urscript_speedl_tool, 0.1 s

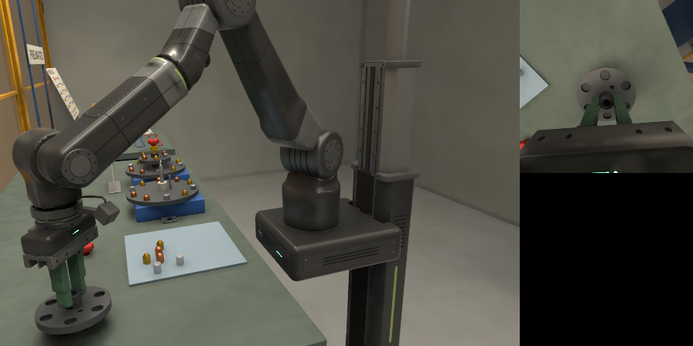R -305 349 554, 0 100 0, -19 0 -98, 25. Base. Camera 417, -1 27 96, 100 2 0

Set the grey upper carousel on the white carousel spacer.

speedl(in_tool([-0.031, -0.224, -0.066, -0.02, -0.01, -0.46]), a=5)
rq_move(222)
set_base([0.000, 0.000, 0.00])
